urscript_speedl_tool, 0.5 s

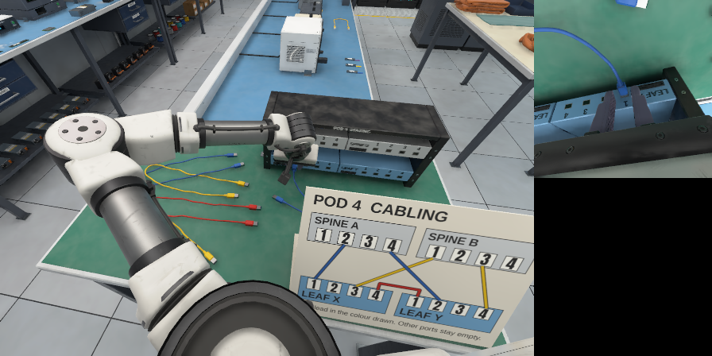R 84 514 484, 7 91 42, -98 0 17, 24. Base. Head -10 50. Camera 591, 0 77 64, 100 0 0

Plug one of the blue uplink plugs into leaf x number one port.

speedl(in_tool([0.004, 0.001, 0.043, 0.00, 0.00, 0.00]), a=5)
rq_move(200)
set_base([0.000, 0.000, 0.000])
set_head([0.00, 0.00])
